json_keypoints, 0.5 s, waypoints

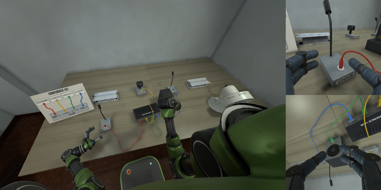R 431 -353 1000, 40 -21 -89, 40 91 -4, 26, tips 0 -22 145, 12 21 147, -12 21 147. L 482 268 852, 85 -51 -10, -52 -85 -4, 59, tips 0 39 140, 12 -37 140, -12 -37 140. Base. Camera 105 -21 1662, 60 -18 -78, -28 -96 0
{"right": {"points": [381.9, -326.9, 1107.0, 421.2, -373.7, 1001.2, 439.8, -331.5, 999.5], "thumb": [0.0, -22.4, 145.1], "index": [11.5, 20.9, 146.8], "middle": [-11.5, 21.1, 146.7]}, "left": {"points": [379.6, 329.9, 863.8, 461.4, 234.5, 849.8, 502.5, 302.3, 853.3], "thumb": [0.0, 39.0, 139.6], "index": [11.5, -37.4, 140.4], "middle": [-11.5, -37.3, 140.3]}, "base": [0.0, 0.0, 0.000]}

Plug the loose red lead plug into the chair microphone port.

{"right": {"points": [382.0, -327.2, 1107.1, 421.2, -374.0, 1001.2, 439.9, -331.5, 999.5], "index": [11.5, 21.0, 146.8], "middle": [-11.5, 21.2, 146.7]}, "left": {"points": [395.4, 337.6, 931.6, 476.6, 239.6, 939.2, 517.3, 312.5, 959.0], "thumb": [0.0, 42.0, 141.5], "index": [11.5, -41.2, 142.6], "middle": [-11.5, -41.1, 142.6]}, "base": [-0.1, 0.0, 0.000]}
